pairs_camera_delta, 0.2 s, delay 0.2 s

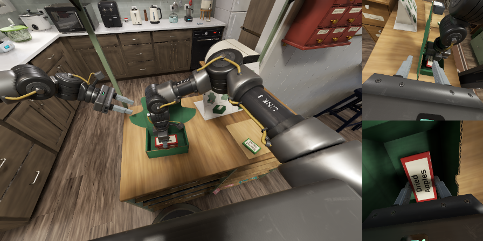R -86 106 642, 0 65 76, 16 75 -65, 55. L -225 -60 530, 80 27 53, 16 75 -64, 51. Base. Head -11 49. Camera 1450, 0 -65 -76

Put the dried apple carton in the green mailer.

R: position x=+3 y=+8 z=+12 rotation rx=+0.4 ry=-0.3 rz=+0.2 grip=+21 | L: position x=+1 y=+0 z=+0 | base forward=+0 left=+0 turn_left=+0.0 | head pan=+0.1 tilt=+0.0
